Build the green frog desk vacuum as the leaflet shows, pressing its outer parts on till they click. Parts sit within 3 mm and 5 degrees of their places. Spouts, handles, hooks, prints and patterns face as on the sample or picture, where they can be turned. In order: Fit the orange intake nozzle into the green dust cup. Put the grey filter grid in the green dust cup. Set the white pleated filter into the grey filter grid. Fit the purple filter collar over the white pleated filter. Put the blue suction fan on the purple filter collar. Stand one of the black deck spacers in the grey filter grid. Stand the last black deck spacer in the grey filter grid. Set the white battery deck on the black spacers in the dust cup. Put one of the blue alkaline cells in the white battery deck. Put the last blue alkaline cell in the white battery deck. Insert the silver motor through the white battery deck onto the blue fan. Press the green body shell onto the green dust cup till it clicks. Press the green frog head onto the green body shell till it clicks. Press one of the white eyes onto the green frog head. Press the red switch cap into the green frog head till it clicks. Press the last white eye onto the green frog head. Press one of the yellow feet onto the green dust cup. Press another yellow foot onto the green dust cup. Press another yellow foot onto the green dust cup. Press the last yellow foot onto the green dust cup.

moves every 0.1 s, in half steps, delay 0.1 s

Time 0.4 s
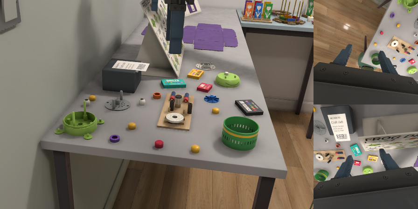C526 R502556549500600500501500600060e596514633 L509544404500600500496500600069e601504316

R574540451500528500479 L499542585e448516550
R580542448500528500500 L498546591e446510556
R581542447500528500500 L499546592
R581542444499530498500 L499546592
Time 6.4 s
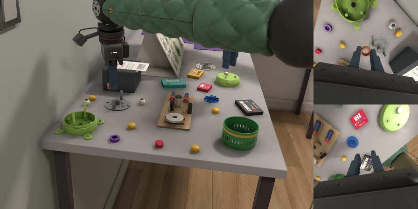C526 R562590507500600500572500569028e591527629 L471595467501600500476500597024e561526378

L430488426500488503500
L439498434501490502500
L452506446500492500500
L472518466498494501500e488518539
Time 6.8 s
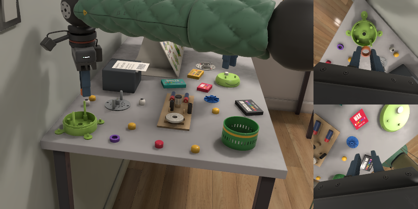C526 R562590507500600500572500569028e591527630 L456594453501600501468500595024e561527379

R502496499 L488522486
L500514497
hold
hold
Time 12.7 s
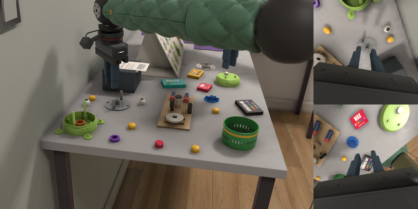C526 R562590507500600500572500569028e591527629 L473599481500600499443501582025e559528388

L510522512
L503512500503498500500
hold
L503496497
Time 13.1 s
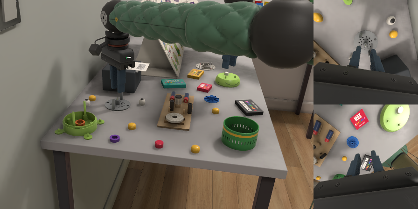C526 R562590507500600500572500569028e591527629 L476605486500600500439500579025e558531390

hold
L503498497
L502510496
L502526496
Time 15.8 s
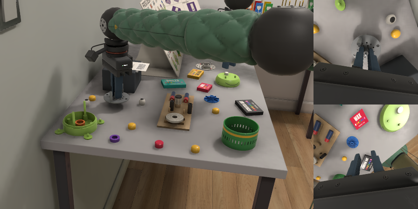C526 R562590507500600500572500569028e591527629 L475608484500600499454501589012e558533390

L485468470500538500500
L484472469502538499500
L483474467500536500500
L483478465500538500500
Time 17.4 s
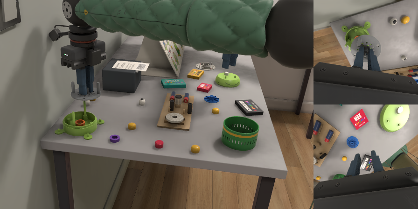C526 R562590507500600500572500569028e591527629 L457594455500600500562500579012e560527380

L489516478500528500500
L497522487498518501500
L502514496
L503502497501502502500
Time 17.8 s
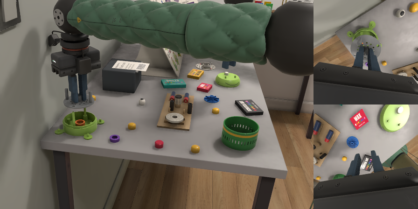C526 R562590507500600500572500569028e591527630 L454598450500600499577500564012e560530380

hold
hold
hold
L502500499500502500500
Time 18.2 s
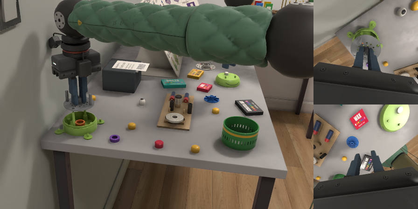C526 R562590507500600500572500569028e591527630 L454598450500600500578500563012e561531380

L502502499
L503504497
L503506497
L503508497
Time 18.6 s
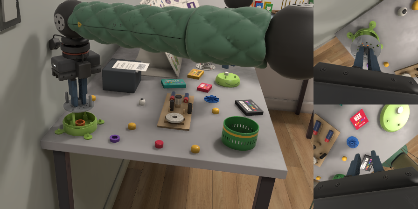C526 R562590507500600500572500569028e591527630 L454600450500600500578500562012e561531380

L503508497
L503508497
L503508500
L503508500e492510531
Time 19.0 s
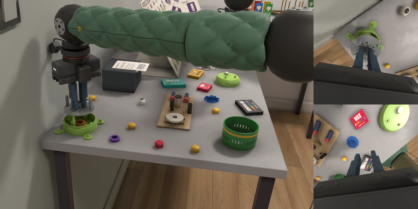C526 R562590507500600500572500569028e591527630 L454602450500600500578500562012e561533380

L503508497
L503506497
L503508497
L502506499
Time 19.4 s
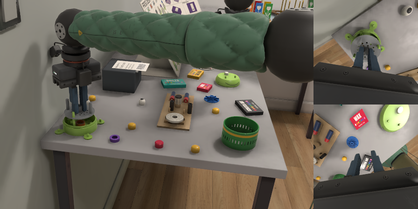C526 R562590507500600500572500569028e591527630 L454605450500600500578500562012e561533380

L502508499
L504508499
L503506497
L503506497
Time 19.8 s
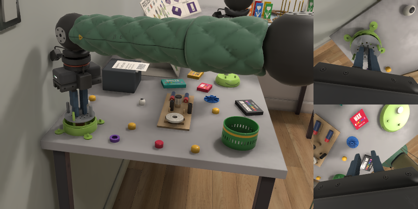C526 R562590507500600500572500569028e591527630 L454607450500600500578500562012e561534381

L502506499
L502508499
L503508497
L503508497
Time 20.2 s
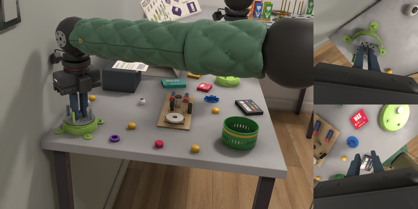C526 R562590507500600500572500569028e591527630 L454610450500600500578500562012e561536381

L503506497
hold
hold
hold
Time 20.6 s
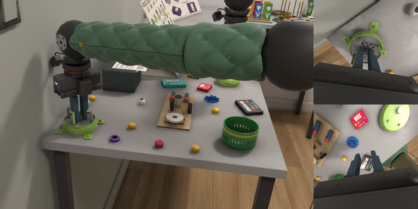C526 R562590507500600500572500569028e591527630 L454611450500600500578500562012e561537381

L503496500500498500500
L505496503500496500500
L509496511500494500500
L511496517500490500500
L518496527500484500500
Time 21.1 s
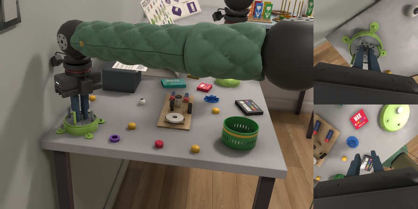C526 R562590507500600500572500569028e591527630 L455611451500600500576500565012e560537381

L523496533500480500500
L527496538502480499500e496506527
L531496537502482499500
L535496536500486500500
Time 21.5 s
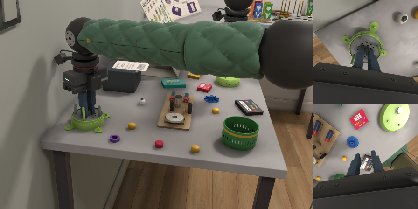C526 R562590507500600500572500569028e591527630 L459611458500600500567500574012e560536383

L539496530500488500500
L540496526500492500500
L543496523502496499500
L547496521e502506499
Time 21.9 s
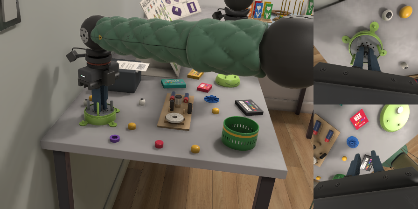C526 R562590507500600500572500569028e591527629 L467611466500600499560501580012e561536380

L548496517500502500500e503502495
L546496511500506500500e502502496
L543496508500510500500e502506496
L538498505502510499500
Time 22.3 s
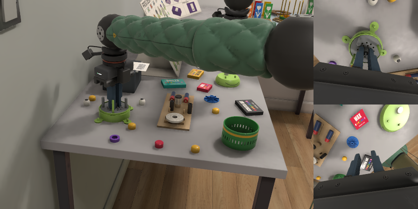C526 R562590507500600500572500569028e591527629 L476610469500600500561500579012e562534377

L534498503502508499500
L523496499500506500500
L517498499500506500500
L509496498
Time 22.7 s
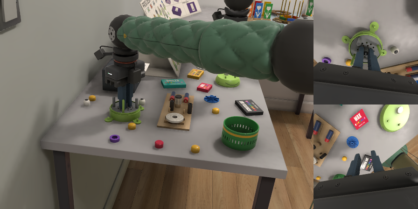C526 R562590507500600500572500569028e591527629 L483611470500600500566500575012e563534373

hold
hold
hold
L502496499500500500510
L502496499500500500508
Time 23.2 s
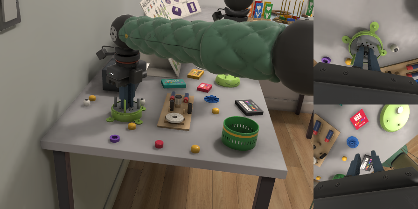C526 R562590507500600500572500569028e591527629 L484611470500600500567500574012e563535372

hold
hold
L503488497
L503472497
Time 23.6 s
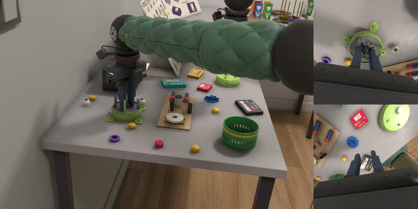C526 R562590507500600500572500569028e591527629 L484610470500600500567500574020e563534372

L504454499
L504442499500498500500e498476507
L519444494500492500500
L544456487500488500500
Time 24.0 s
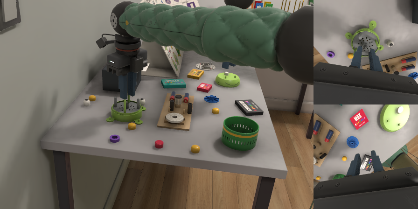C526 R562590507500600500572500569028e591528630 L484601470500600500566500575020e563530371

L568474479500484500540
L586494472500480500540
L596506471500478500540e521504448
L595514472500478500531e523508449
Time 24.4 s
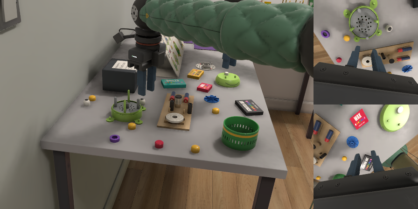C526 R562590507500600500572500569028e591527629 L502597465499600500554500584052e569526357

L584520476500480500500e519512460
L570532480500484497500
L547530487500488497500
L525528492502492499500
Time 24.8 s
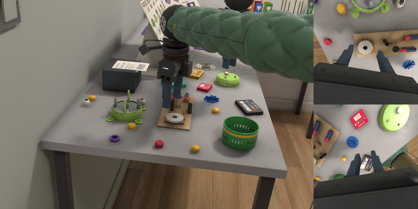C526 R562590507500600500572500569028e591527630 L516602461500600500544500590062e572527350

L510518497500496500500
L504508499
L502500499
hold
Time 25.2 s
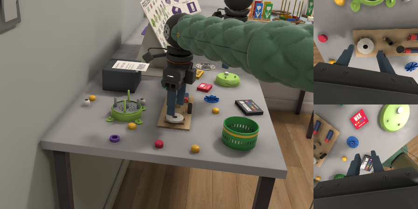C526 R562590507500600500572500569028e591527630 L518606460500600500541500591062e573530348

hold
L503512497
L503526497
L502530499
L502522499
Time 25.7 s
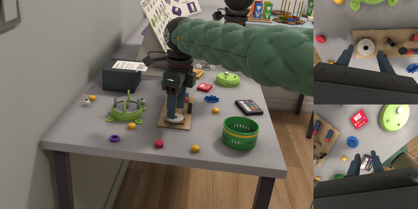C526 R562590507500600500572500569028e591527630 L518609460500600500541500591062e573532348

L503512497
L503502497
hold
L502498499500498500495
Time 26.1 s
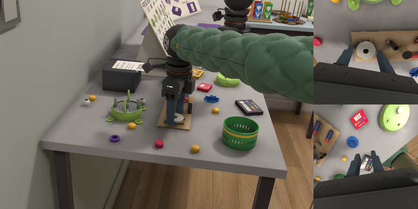C526 R562590507500600500572500569028e591527630 L518613460500600500541500591062e573534349

hold
hold
L502498499500502500495
hold
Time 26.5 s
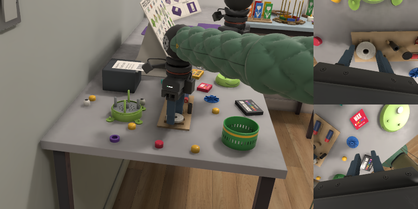C526 R562590507500600500572500569028e591527630 L518613460500600500540500591051e573534349

L503496497500500500495
L503496497
L502496499501500502495
hold
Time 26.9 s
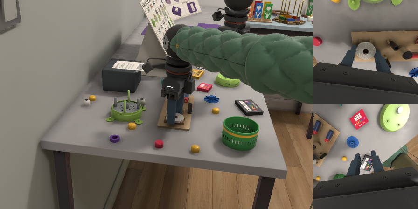C526 R562590507500600500572500569028e591527630 L518613460500600500541500591048e573534349

hold
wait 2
L498478501e493490511
L490458503500504500500
L464446510500510500500
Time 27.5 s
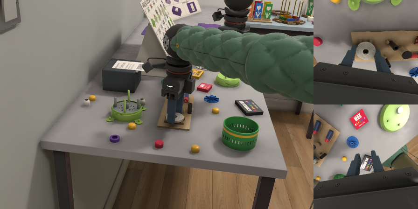C526 R562590507500600500572500569028e591527630 L518612460500600500541500591048e573533349

L435444516500512500500
L414450523500514500500
L407458526500514500500e467490572
L407468526501514502500e468494574
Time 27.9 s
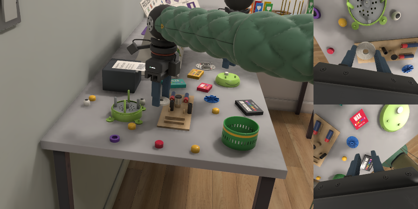C526 R562590507500600500572500569028e591527630 L502600465501600500550500587048e567527360

L414480523500514503500e471504574
L436502515500512503500e476518562
L458518509501508502500e482522550
L480528504
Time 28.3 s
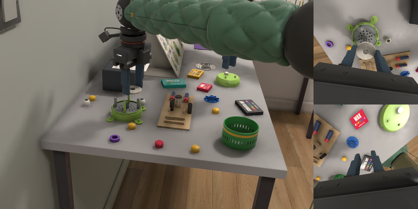C526 R562590507500600500572500569028e591527629 L485598470500600500558500582048e563528371

L497528500
L503518497
hold
hold
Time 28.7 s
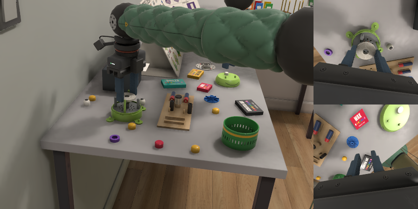C526 R562590507500600500572500569028e591527629 L484603470500600501558500581048e563530372

hold
L503498500
L503500500
L503504500
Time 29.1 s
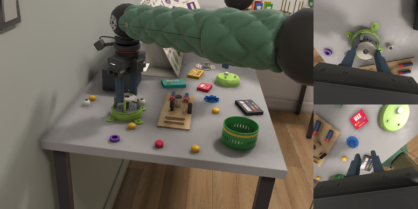C526 R562590507500600500572500569028e591527630 L484604470500600500558500581048e563530372

L502506499
L503506497
L503506497
L503506497
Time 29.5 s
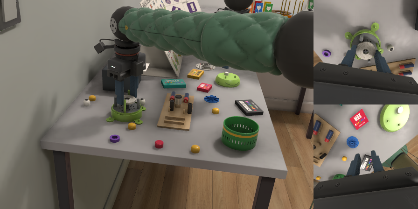C526 R562590507500600500572500569028e591527629 L484606470500600500558500581048e563532372

L502506499
L502508499
L503508500
L503508500
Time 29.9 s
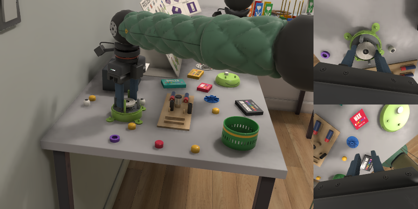C526 R562590507500600500572500569028e591527629 L484608470500600500558500581048e563533372

L503506497
L503506497
L502506499
L502506499
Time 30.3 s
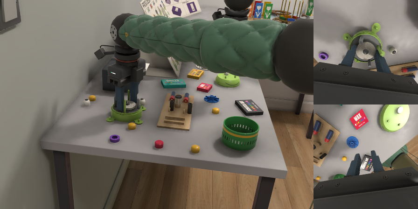C526 R562590507500600500572500569028e591527629 L484610470500600500558500581048e563534372

hold
hold
hold
L502496499500500500510
L502496499500500500505
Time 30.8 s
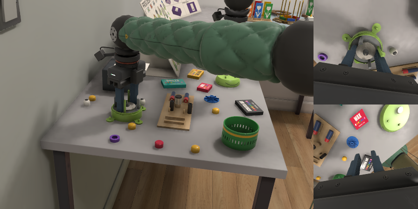C526 R562590507500600500572500569028e591527629 L484611470500600500558500581048e563535372

hold
hold
hold
hold
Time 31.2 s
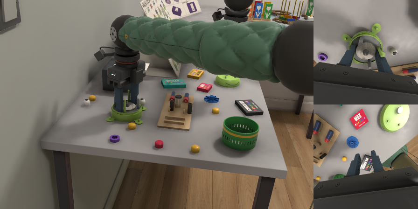C526 R562590507500600500572500569028e591527629 L484611470500600500558500581053e563535372

L503486497
L503468497
L503452497e495484512
L502442496500502500500e496476511
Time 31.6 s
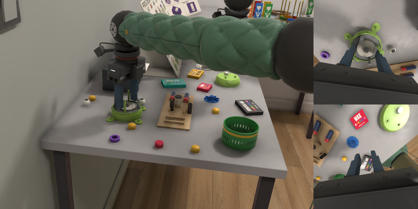C526 R562590507500600500572500569028e591527629 L484607470500600500558500581053e563533372

L499442477
L494456447500504500500
L491480421500506500500
Re499506498 L487492404500506500500e516504457
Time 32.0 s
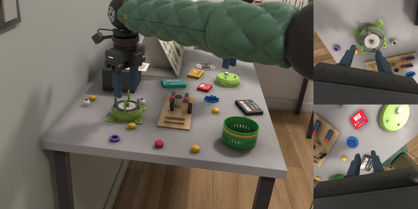C526 R562590507500600500572500569028e591527629 L483597463500600500561500580053e564528368

L487506401500508500495e518510456
L488516405500508500500e516516460
L491532418500506500494
L494546440498504501500
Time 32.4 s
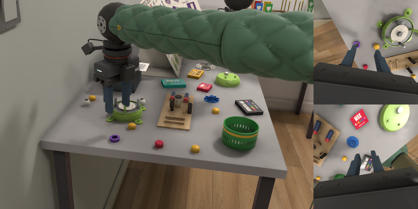C526 R562590507500600500572500569028e591527630 L479600442500600500565500576042e570528355

L497548466498504501500
L500538484
L500522494500502500500
L502506499
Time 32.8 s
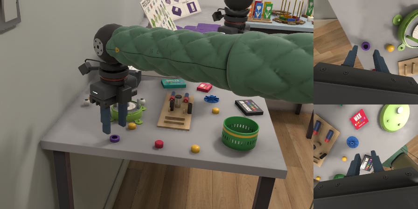C526 R562590507500600500572500569028e591527630 L478609435500600500567500575042e572533351

hold
hold
L504512499
L504526499
L503530500e490522522
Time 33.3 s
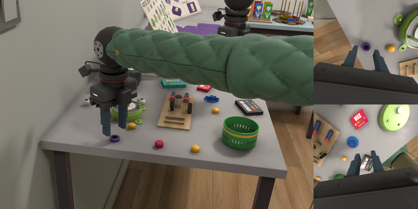C526 R562590507500600500572500569028e591527630 L479612436500600500567500574042e572536351

L502522499e491514518
L502510499
hold
L502494499
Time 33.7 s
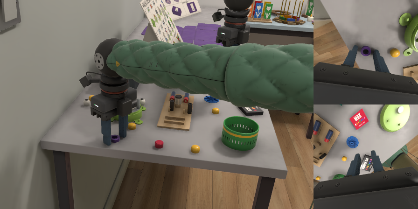C526 R562591507500600500572500569028e591527630 L479617435500600500567500574042e571536352

L504500499500500500460
L503498500500500500460
L502498499500500500460
hold
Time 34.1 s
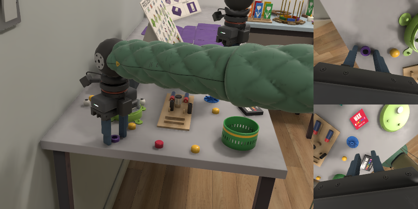C526 R562590507500600500572500569028e591527630 L479617436500600500567500574042e571536352

L502498499500500500476
hold
hold
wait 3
L503480497e493494514
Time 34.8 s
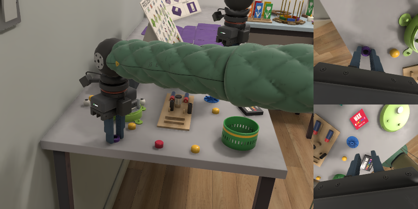C526 R562590507500600500572500569028e591527630 L479617436500600500567500574023e571536352

L503460500
L503436510
L508426525
Re496502495 L509422548e481472537
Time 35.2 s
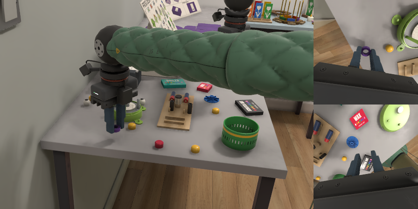C526 R562590507500600500572500569028e591526630 L479607437500600500567500574023e571532352

L511436569e475478550
L513456583e471490564
L515476592e470502570
L515490589e471504571
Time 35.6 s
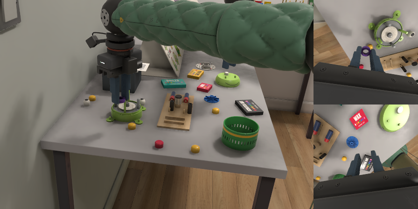C526 R562590507500600500572500569028e591526630 L481596453500600499567500574023e568526359

L514502582
L512518558
L508532535
L503534513
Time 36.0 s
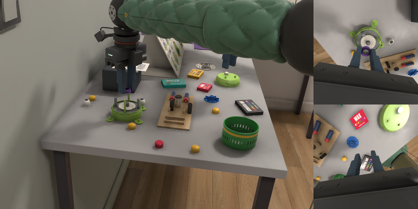C526 R562590507500600500572500569028e591526629 L484599469500600499567500574023e563528371

L503528503
L503514497
hold
L503496500
